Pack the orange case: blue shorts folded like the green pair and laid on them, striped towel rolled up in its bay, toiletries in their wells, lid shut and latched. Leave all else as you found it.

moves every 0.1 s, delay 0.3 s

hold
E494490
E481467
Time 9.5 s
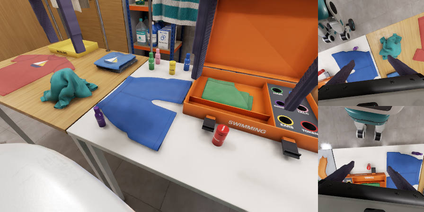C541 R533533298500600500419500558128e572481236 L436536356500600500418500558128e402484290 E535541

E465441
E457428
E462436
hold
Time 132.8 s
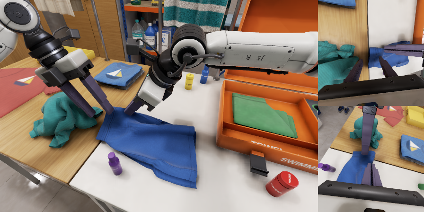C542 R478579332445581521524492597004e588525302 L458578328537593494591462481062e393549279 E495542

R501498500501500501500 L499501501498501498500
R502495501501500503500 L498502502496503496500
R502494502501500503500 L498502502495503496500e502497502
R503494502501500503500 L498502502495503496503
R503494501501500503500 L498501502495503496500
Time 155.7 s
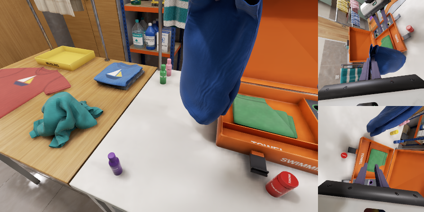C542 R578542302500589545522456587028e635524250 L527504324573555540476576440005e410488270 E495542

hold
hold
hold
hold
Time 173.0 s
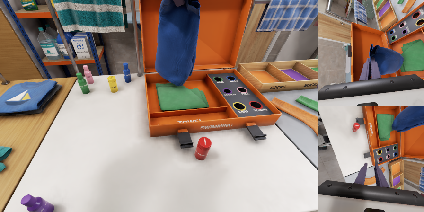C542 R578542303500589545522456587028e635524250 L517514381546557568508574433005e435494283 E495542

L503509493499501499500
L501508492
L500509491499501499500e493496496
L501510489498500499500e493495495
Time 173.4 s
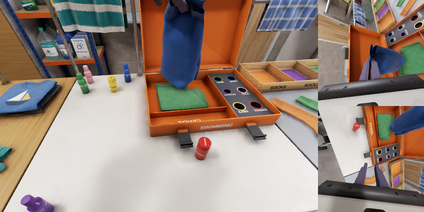C542 R578542303500589545522456587028e635524250 L520518380548557567508573432005e435495283 E495542

L501509487
L500509486499500500500
L501510486499501500500
L500510487498501499500
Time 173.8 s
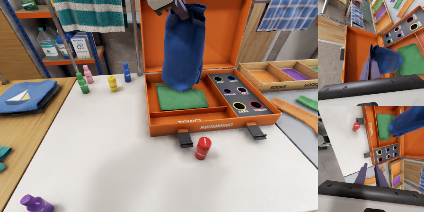C542 R578542303500589545522456587028e635524250 L521522376550557565508572431005e431493282 E495542

L500510488
L500510488498500500500
L500510488498501500500
L499511488498501500500
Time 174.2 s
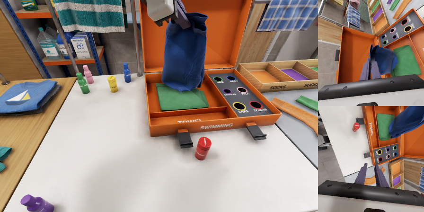C542 R578542303500589545522456587028e635525250 L521527369550558564508571430005e428492280 E495542

L499512488498500500500
L499511487498500500500e495496495
L499511487498501499500e495496495
L498511489498501500500
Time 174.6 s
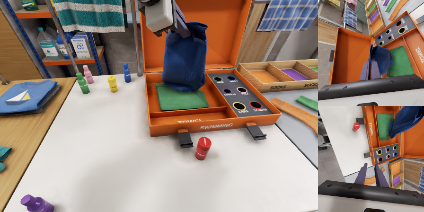C542 R578542303500589545522456587028e635525250 L521532364551559562507569428005e425491279 E495542

L499507493498500500500
hold
hold
hold
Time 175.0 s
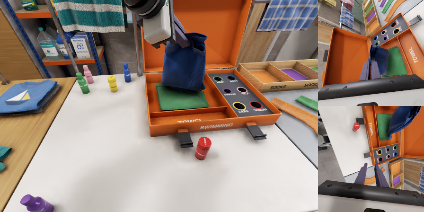C542 R578542303500589545522456587028e635524250 L520536359552561560507567426005e423490277 E495542

hold
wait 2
L502500491498501500500
L503501483496502499500
L504500481496502499500
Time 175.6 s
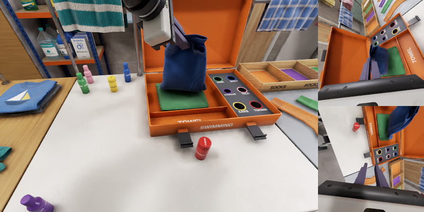C542 R578542303500589545522456587028e635524250 L520537358552561560507567426005e423490277 E495542

L504501481496502500500
L503501483495502500500
L503501484495502500500
L502502486495502500500
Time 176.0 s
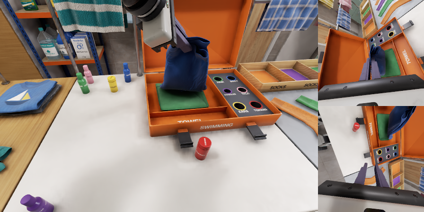C542 R578542303500589545522456587028e635524250 L521537353553563557506564423005e421489276 E495542

L502501488495502499500
L502502490495502499500
L502502491495502500500
L501502494495502500500
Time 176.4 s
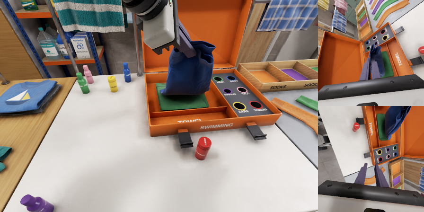C542 R578542303500589545522456587028e635524250 L523538345555567550503558419005e420490276 E495542

L501502496495502500500
L500503498496501500500
L500505499497500500500
L499508499497500500500e500501501
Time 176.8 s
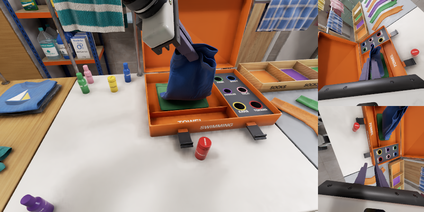C542 R578542303500589545522456587028e635524250 L523539341557570543501552414005e419492277 E495542

L499512500497500500500
L498514501497500500500
L498515501497500500500
L498515502497500499500
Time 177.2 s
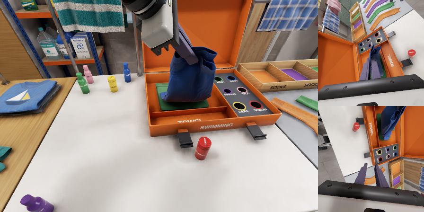C542 R578542303500589545522456587028e635524250 L523541341557572539501547412005e419493279 E495542

L498515503
L498510503499500500500
hold
hold
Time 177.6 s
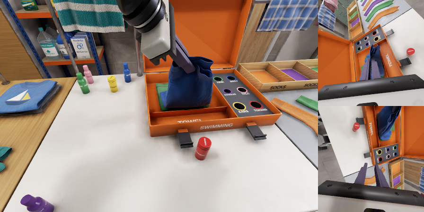C542 R578542303500589545522456587028e635524250 L523547341557574536500544410005e418496281 E495542

hold
hold
hold
hold
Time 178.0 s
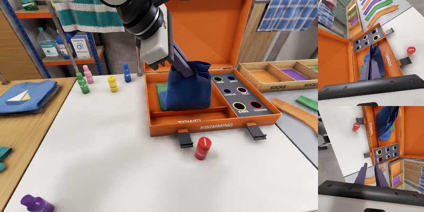C542 R578542303500589545522456587028e635524250 L522550342557574535501543410005e418498282 E495542

L500491505502499500500
L499482509504498500500
L499479511505498500500
L500479512506498500500
L500479512506498500500e505489494
L500480512506498500500
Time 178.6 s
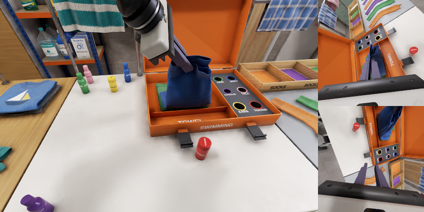C542 R578542303500589545522456587028e635524250 L522546344557573538502545411005e419496281 E495542

L499481513506498500500
L499482513506498500500
L499482513507498500500
L499483513507498500500
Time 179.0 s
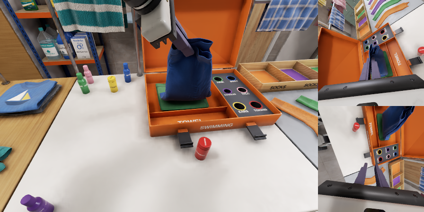C542 R578542303500589545522456587028e635524250 L522537350555569546504553415005e421492279 E495542

L499484513505498500500
L499484513504498500500
L499485514503498500500
L500485514503498500500
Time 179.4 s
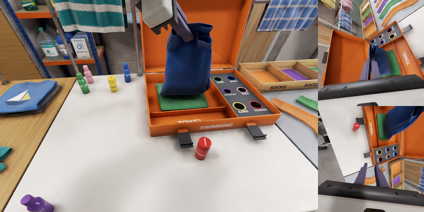C542 R578542303500589545522456587028e635524250 L521530355553565554506561421005e422490278 E495542

L500486514504498500500
L499486514504498501500
L499486515503498500500
L499487515503498500500e510498500
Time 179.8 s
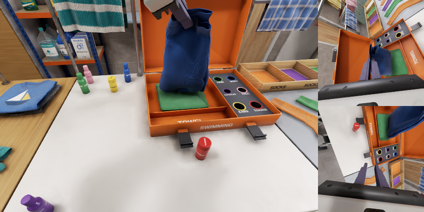C542 R578542303500589545522456587028e635524250 L521524361552563558508564424005e426490278 E495542

L499488515504498500500e511497501
L499487516504497500500e510499502
L499488516504498500500e511500503
L499490515503498500500
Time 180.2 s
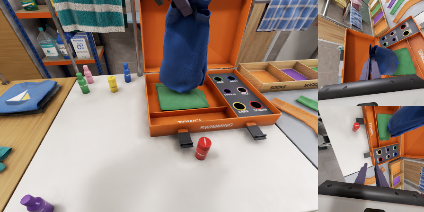C542 R578542303500589545522456587028e635524250 L520517368549560563509568427005e430490279 E495542

L499493510
hold
L500500500501500500500
hold
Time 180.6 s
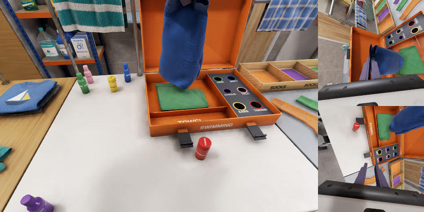C542 R578542303500589545522456587028e635524250 L520512375547557567511571431005e434490280 E495542

hold
hold
hold
hold
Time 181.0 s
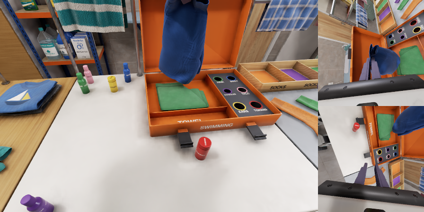C542 R578542303500589545522456587028e635524250 L520512376547557568511572431005e435490280 E495542

hold
hold
hold
hold
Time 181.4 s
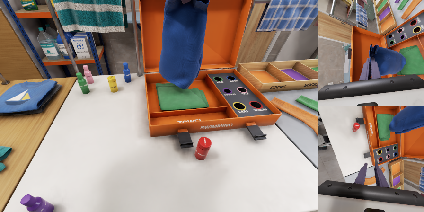C542 R578542303500589545522456587028e635524250 L520512376547557568511572431005e435490280 E495542

hold
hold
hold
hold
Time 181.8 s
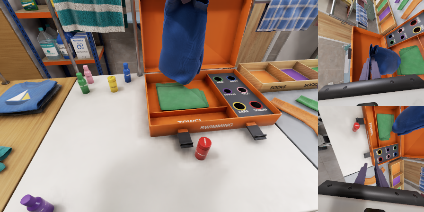C542 R578542303500589545522456587028e635524250 L520512376547557568512572431005e435490280 E495542

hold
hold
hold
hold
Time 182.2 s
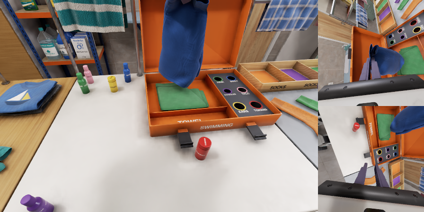C542 R578542303500589545522456587028e635524250 L520512376547557568512572431005e435490280 E495542

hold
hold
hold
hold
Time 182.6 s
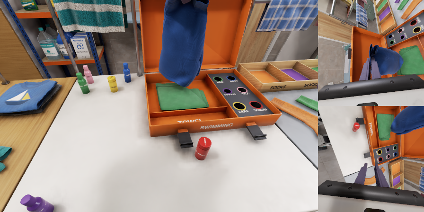C542 R578542303500589545522456587028e635524250 L520512376547557568512572431005e435490280 E495542

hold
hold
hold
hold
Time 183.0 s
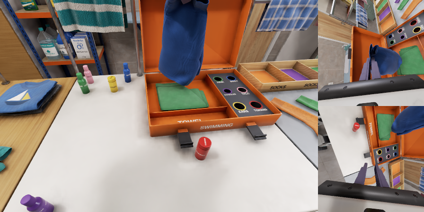C542 R578542303500589545522456587028e635524250 L520512376547557568512572431005e435490280 E495542

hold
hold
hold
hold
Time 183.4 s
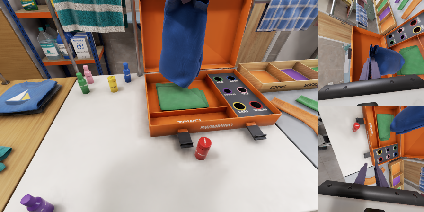C542 R578542303500589545522456587028e635524250 L520512376547557568511572431005e435490280 E495542

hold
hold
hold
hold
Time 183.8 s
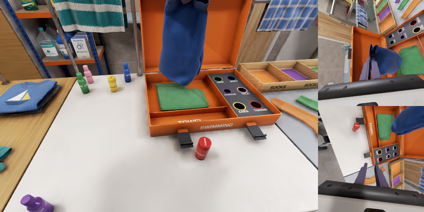C542 R578542303500589545522456587028e635524250 L520512376547557568511572431005e435490280 E495542

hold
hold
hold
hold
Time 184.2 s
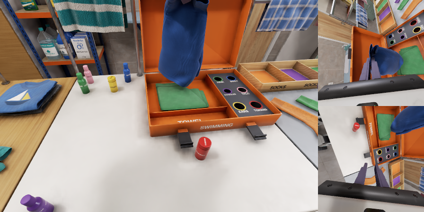C542 R578542303500589545522456587028e635524250 L520512376547557568511572431005e435490280 E495542

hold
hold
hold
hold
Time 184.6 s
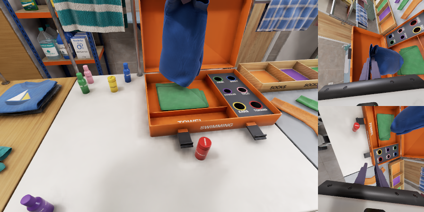C542 R578542303500589545522456587028e635524250 L520512376547557568511572431005e435490280 E495542

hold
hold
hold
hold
